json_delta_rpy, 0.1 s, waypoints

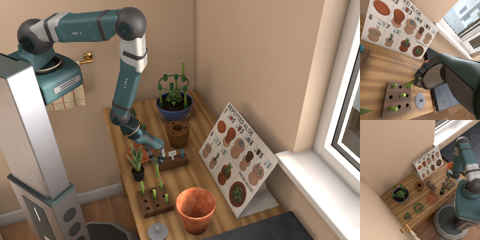R 203 -338 217, 0 -1 -100, 36 -93 1, 4, tips 15 37 125, 21 56 126, 3 55 126. Base. Camera -568 -1023 1164, 65 47 -60, 57 -82 -3

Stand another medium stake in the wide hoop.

{"arm": {"position": {"x": 48.6, "y": 30.5, "z": 12.8}, "rotation": {"roll": 0.2, "pitch": 0.0, "yaw": 8.8}, "grip": 0.01, "thumb": {"thumb_x": -0.2, "thumb_y": 4.5, "thumb_z": -1.1}, "index": {"index_x": -0.2, "index_y": -1.5, "index_z": -0.7}, "middle": {"middle_x": 0.3, "middle_y": -2.7, "middle_z": -1.2}}}
